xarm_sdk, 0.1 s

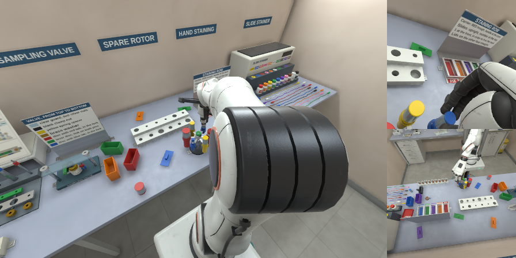R 495 -253 162, 0 1 -100, 76 -65 -1, 15, tips 21 46 176, 34 82 178, 9 82 178, -14 61 79, -31 59 72. Base. Head -32 45. Camera 10 113 702, 60 -37 -70, -52 -85 0
arm.set_servo_cartesian([494.8, -252.7, 161.9, -179.6, -0.5, 49.6])
arm.set_gripper_position(91)
arm.move_thumb(21.2, 45.9, 176.4)
arm.move_index(33.8, 81.8, 178.3)
arm.move_middle(9.2, 81.9, 177.5)
arm.move_ring(-14.1, 61.1, 79.2)
arm.move_little(-31.4, 59.4, 71.8)
base.move(0.0, 0.0, 0.0)
head.move(-31.6, 44.8)

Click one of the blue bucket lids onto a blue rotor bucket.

arm.set_servo_cartesian([494.7, -252.7, 162.0, -179.6, -0.5, 49.6])
arm.set_gripper_position(1)
arm.move_thumb(23.5, 71.6, 168.1)
arm.move_index(31.6, 68.5, 173.1)
arm.move_middle(8.5, 70.0, 171.7)
arm.move_ring(-14.3, 61.2, 79.0)
arm.move_little(-31.2, 60.1, 71.5)
base.move(-0.1, -0.1, 0.0)
